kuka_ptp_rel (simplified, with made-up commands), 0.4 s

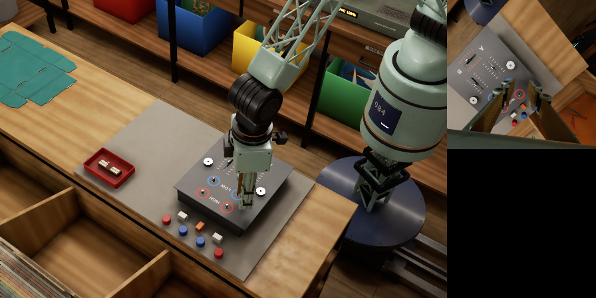R joints -11 40 100 0 40 37, 800 154 128, -1 0 -100, 42 91 -1, 39. Torso joints 166. Base. Camera 1253 761 1154, -35 -56 -75, -87 49 4

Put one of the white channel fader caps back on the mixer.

PTP_REL {A1 -0.17, A2 4.23, A3 -9.02, A4 0.25, A5 4.59, A6 -33.75}
